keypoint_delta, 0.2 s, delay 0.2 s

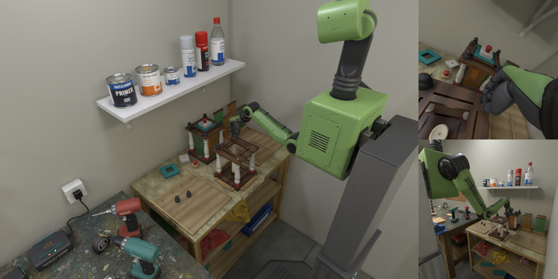R 100 833 1205, -7 100 -3, -55 -1 84, 19, tips 14 28 124, 24 62 126, 7 61 125, -10 38 59. Base. Camera 1067, -3 58 81, 100 5 0

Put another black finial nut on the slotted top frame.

R500505500492500513508500488t502511497i498492498m500497499r500500500 B500500500
